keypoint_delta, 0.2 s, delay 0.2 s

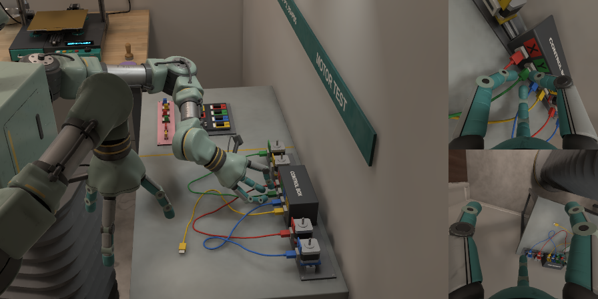R -178 618 715, 0 100 0, 13 0 99, 142, tips 0 -82 147, 71 41 147, -71 41 147. L 94 861 1124, 76 64 7, 64 -76 6, 24, tips 0 20 147, 17 -10 147, -17 -10 147. Base. Camera 914, -1 55 84, 100 1 0

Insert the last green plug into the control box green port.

R500500500 L505510501504495499498502498i500499500m500500500 B500500500
